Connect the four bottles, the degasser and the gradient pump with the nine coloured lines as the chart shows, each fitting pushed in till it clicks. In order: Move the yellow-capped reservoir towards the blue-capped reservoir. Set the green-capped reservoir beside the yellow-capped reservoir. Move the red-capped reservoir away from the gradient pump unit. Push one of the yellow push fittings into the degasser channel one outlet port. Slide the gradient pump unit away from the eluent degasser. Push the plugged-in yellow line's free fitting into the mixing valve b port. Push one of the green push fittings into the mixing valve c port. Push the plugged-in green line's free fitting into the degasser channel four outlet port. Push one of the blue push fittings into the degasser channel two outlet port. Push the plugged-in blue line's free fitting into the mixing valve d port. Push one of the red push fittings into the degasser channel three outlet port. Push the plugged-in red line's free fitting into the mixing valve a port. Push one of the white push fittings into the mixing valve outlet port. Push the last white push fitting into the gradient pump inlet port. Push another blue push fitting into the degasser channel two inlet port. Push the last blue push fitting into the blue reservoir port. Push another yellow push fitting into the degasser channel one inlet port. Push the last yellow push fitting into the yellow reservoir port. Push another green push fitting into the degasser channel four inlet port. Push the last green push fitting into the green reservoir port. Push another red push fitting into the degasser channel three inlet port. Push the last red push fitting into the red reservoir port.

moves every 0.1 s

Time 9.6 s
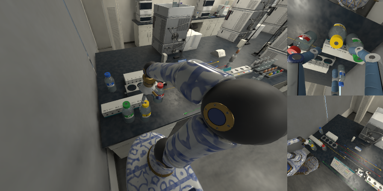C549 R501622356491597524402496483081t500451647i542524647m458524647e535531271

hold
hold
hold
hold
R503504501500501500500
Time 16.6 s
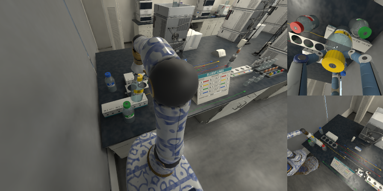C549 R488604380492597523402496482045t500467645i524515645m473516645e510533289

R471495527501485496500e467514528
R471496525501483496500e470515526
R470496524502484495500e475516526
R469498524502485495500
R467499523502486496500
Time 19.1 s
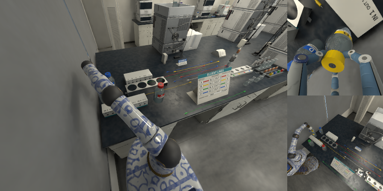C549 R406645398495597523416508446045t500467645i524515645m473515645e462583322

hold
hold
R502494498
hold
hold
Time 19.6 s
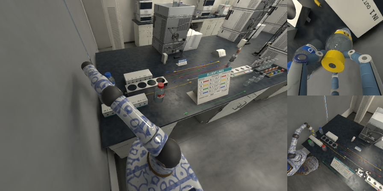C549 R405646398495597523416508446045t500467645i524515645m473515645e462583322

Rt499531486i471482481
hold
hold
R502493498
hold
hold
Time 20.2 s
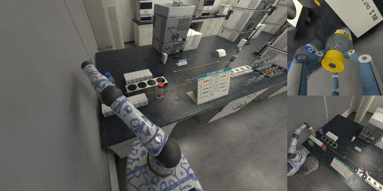C549 R405646397495597523416508446045t500467645i524515645m473515645e462583321

hold
R501499499500500499500
R501502498
R500503498500500499500t499531486i472481481m534474475
R500501499t499530486e496505499
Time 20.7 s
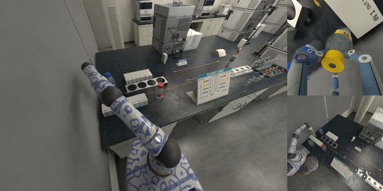C549 R405647397496597523416509446045t500467645i524515645m473515645e461584322

hold
hold
Rt499529487i473482482
hold
R500496500
hold
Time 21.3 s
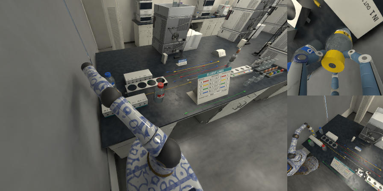C549 R405647398496597523416509446045t500467645i524514645m473515645e461585321

Rt499530486
hold
R501495499
hold
hold
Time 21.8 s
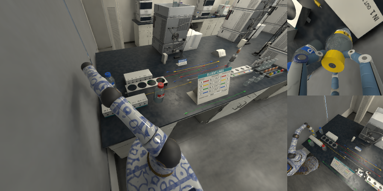C549 R405647398496597523416510446045t500467645i524514645m473515645e461585321

hold
Rt499529487i474483483m534475476
R501499499t500514496i487491494m517487492
Rt500499500i499500500m500500501
Ri500501500m499500500
R500499500t500499500i500501500m498500500
Rt500499500i501501499m498500500
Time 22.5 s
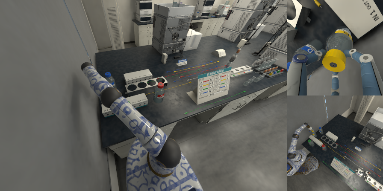C549 R405647398496597523416510446051t500465646i529516646m472516645e461585321

Rt500497500i500501499m497501500
Rt500490500i509506499m491505500
Rt500491501i509507500m491505501
Ri508506499m492504501
hold
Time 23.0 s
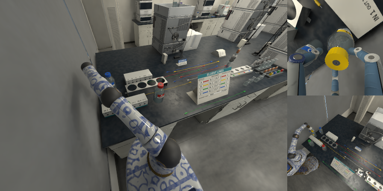C549 R405647398496597523416510446073t500455647i540524646m463521646e461585322

Ri501500500m498501500
Ri499499501m499501500
Ri498498501
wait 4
R500500500
hold
hold
R500499500
R501493499t500496500i503502500m496502500
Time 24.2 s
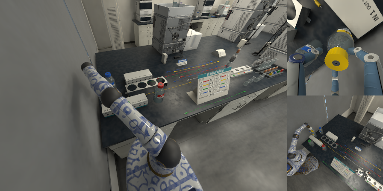C549 R405647398496597523416510446074t500455647i539522647m462522646e461585322

R504485497
R510475490
R517469482
R526470474
R533477469499500499500
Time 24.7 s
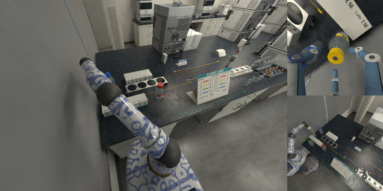C549 R412635391495597523416509446081t500451647i542524647m458524646e464568312

R539484464498499499500
R542489461498499499500e527455462
R545492458498499499500e531460463
R546494459498499498500e536464467
R548495460497498498500e540468472
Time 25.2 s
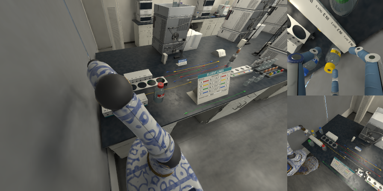C549 R432630373495598522417508445081t500451647i542524647m458524646e480544293

R549495461e544472475
R550495463497498499500e548476478
R550494466496498499500
R547493478496498498500
R540495491496497498500
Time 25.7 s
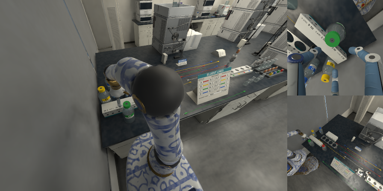C549 R459627353494598517420505441081t500451647i542524647m458524646e506532282

R525504503496498498500
R510513510
R501515509499500499500
R500511504
R501505500
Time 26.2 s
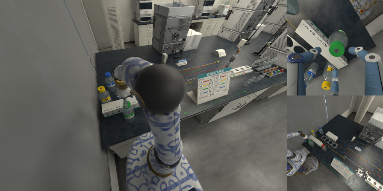C549 R466632355496599513421504439081t500451647i542524647m458524646e505533284

R500501500
hold
hold
hold
R499505500
R498511499500499500500
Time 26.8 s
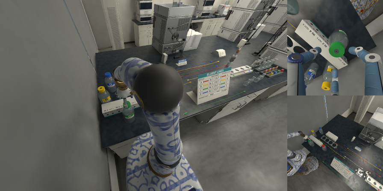C549 R466633355496599513421504439081t500451647i542524647m458524646e504533284

R499518499
R500522500
R500524500
R500524500t500503500i498499500m503499500
R500520500t500504500i495497500m505497500
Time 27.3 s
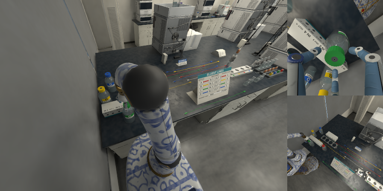C549 R466644355496599513422505438081t500452647i542524647m458524646e498535287

R500513500t500512498i485492497m515492498
R500507499t500504500i497498500m503498500
R500504499t500505500i496498500m504498500
Rt500504500i495497500m505497500
Rt500515496i481489494m519489494
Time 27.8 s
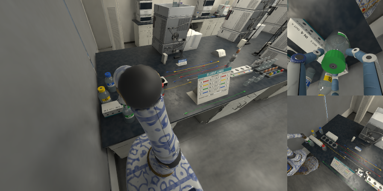C549 R465649355496599513422505438062t500461646i533519646m467519646e496536289

Rt500503500i497498500m503498500
Rt500498501i498499501m502499501
Rt500509498i489494497m511493497
Rt500523492i473484487m527484487
Rt500533485i463479475m537479475
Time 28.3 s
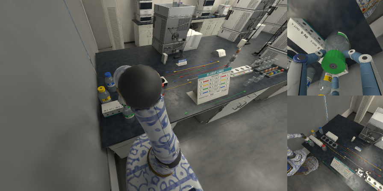C549 R465649355496599513422505438046t500466645i525514645m474515645e496536289

Rt500531486i465480476m536479476
Ri466480477
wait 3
R500498500
R500497500
hold
hold
R500490499
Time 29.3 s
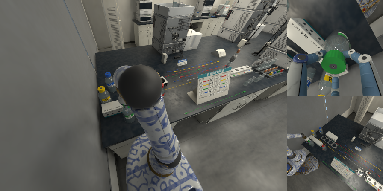C549 R465649355496599513421505438044t500467645i524514645m475516645e496536288

R500482499
R501471500i466481477m534477477
R502459499
R502453498
R503451497
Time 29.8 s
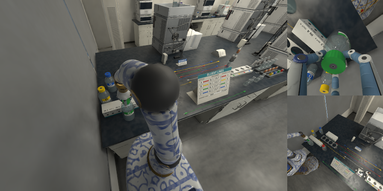C549 R466634354495599513422504438044t500467645i524514645m475515645e504533284

R505452496
R505454497
R501463506
R494474518
R486486530e467508512
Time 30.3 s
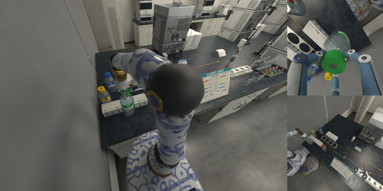C549 R466615357495599513422504438045t500467645i524514645m475515645e510532282

R481493536
R478495537501500501500
R479495538
R479495537
R478495537
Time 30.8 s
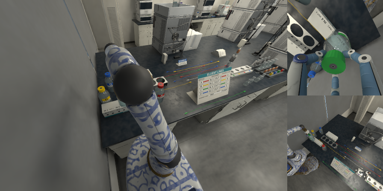C549 R455614376495599512422504438044t500467645i524514645m475515645e490540294

R478496537i465482477m534477476
R479497537
R480499536
R480501534
R481505532
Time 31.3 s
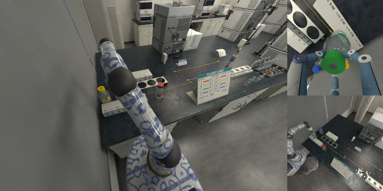C549 R443615395496599512422504438044t500467645i524514645m475515645e479555313

R483510530
R484516528
R485522526
R488529521
R492533515
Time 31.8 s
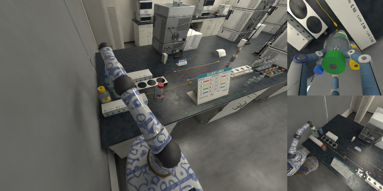C549 R435628410496599513422504438044t500467645i524514645m474515645e476576330

R495531509
R497527505
R499521502
R500515500e493505498
R500508500e495504500
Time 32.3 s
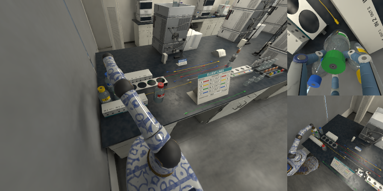C549 R432644413495599513422504438044t500467645i524514645m474515645e473583332

R500503499
hold
R501495498
hold
hold
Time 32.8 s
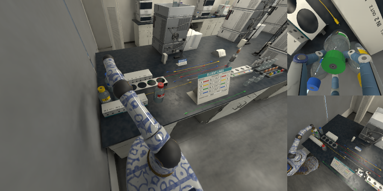C549 R432647413495599513422504438044t500467645i524514645m474515645e473583332

hold
hold
hold
R502495498
hold
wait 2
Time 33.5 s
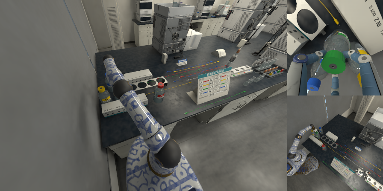C549 R433647413495599513422504438044t500467645i524514645m474515645e473583332

R501498499
R501501499499501500500i466482477m534476476
R501502499
R501500499500500500500
R501498499
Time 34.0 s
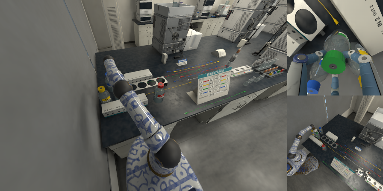C549 R433649413495599513421504438044t500467645i523514645m474515645e473584333

hold
hold
hold
R501495499
hold
hold
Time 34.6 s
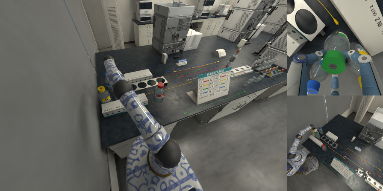C549 R433649413495599513421504438044t500467645i523514645m474515645e473584332

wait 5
R501499499t500522492i475486486m526482485
Rt500506498i492496497m508494497
Rt500499500i500500501m500500501
Rt500499500i501501500m499500500
Rt500498500i501500500m499500500
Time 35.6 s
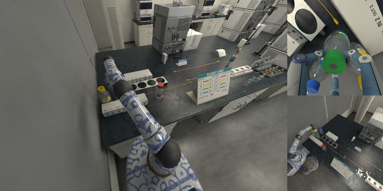C549 R432648413495599513421504438049t500465645i526516646m473516646e472583332

Rt500498500i501500499m498500499
Rt500493500i506502499m493503500
Rt500490501i512505499m488506500
Rt500492501i513505500m490506501
Rt500496501i509504500
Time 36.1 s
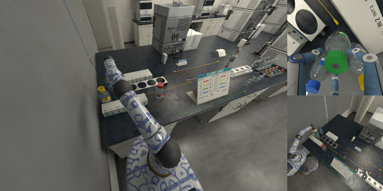C549 R433648413495599513421504438070t500456646i537521646m463521646e472584333

Ri503501500
Ri499500500
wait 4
R499500500
R499501501
hold
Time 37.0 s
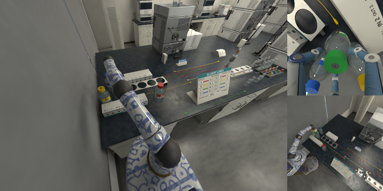C549 R432649413495599513421504438074t500455647i539523646m461523647e472584333

hold
R501498500t500499500i501500500
R501490500t500496500i503502500m497502500
R504480500
R513469499
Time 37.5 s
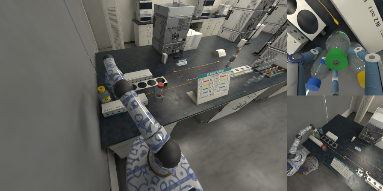C549 R433645413495599513421504438079t500452647i541524646m459524647e473583333

R524462499t500499500
R540467498499500499500
R554477497497500499500
R562486496497500499500
R565492497497500498500e520474491
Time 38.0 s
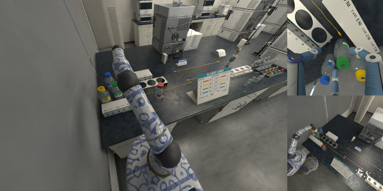C549 R452631413495599511421503438081t500451647i542524646m458524647e482566328

R565495496497500498500e519480494
R565496497497500498500
R565496497497500498500
R565496497497500498500
R564496497497500499500
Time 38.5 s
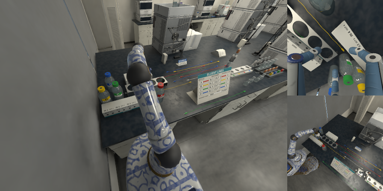C549 R490628411498600506421502438081t500451647i542524646m458524647e494557326

R564496497497500499500
R565496496497500498500e521497506
R564497497497500498500e520500507
R557500497
R550504498498500499500
